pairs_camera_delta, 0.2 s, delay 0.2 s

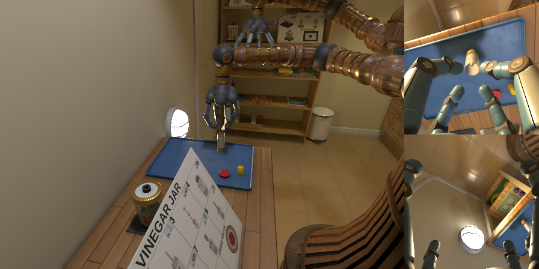R 276 -433 1207, 2 87 49, -50 44 -75, 195, tips 0 -110 179, 109 0 179, 0 109 179, -109 0 179. L 83 -45 967, 2 87 50, 96 -16 24, 46, tips 0 33 179, 32 0 178, 0 -32 179, -32 0 178. Base. Camera 586, -2 -87 -50

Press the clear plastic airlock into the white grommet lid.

R: position x=+1 y=+0 z=+0 rotation rx=-0.1 ry=+0.0 rz=+0.0 thumb thumb_x=+0 thumb_y=+0 thumb_z=+0 middle middle_x=+0 middle_y=+0 middle_z=+0 ring ring_x=+0 ring_y=+0 ring_z=+0 | L: position x=+1 y=+18 z=+11 rotation rx=+0.1 ry=+0.0 rz=+0.0 grip=+1 thumb thumb_x=+0 thumb_y=+0 thumb_z=+0 index index_x=+0 index_y=+0 index_z=+0 middle middle_x=+0 middle_y=+0 middle_z=+0 ring ring_x=-1 ring_y=+0 ring_z=+1 | base forward=+0 left=+0 turn_left=+0.0
